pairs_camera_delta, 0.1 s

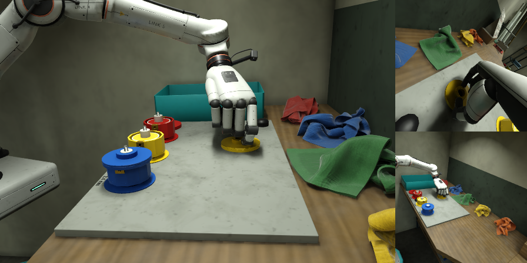R 106 28 779, 5 95 30, 24 28 -93, 20, tips 24 37 155, 24 95 156, 9 62 94, -14 58 84, -30 58 76. Base. Camera 1095, -5 -95 -30

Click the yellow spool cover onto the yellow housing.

position x=-17 y=-20 z=-9 grip=-15 thumb thumb_x=+1 thumb_y=+6 thumb_z=-2 index index_x=+1 index_y=-5 index_z=-2 middle middle_x=+0 middle_y=+0 middle_z=-3 ring ring_x=-1 ring_y=+1 ring_z=-3 little little_x=+0 little_y=+1 little_z=-2 | base forward=+0 left=+0 turn_left=+0.0
